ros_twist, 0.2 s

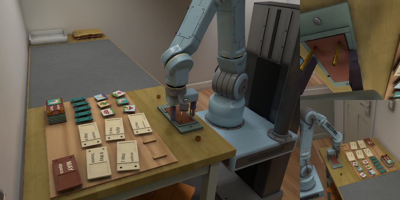R 355 92 806, 0 0 -100, 100 1 0, 64. Camera 714 749 1247, -34 -83 -45, -92 38 -1

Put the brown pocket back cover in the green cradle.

twist: {linear: {x: 0.027, y: 0.000, z: 0.085}, angular: {x: 0.00, y: 0.00, z: 0.00}}
gripper: {position: 0.064}
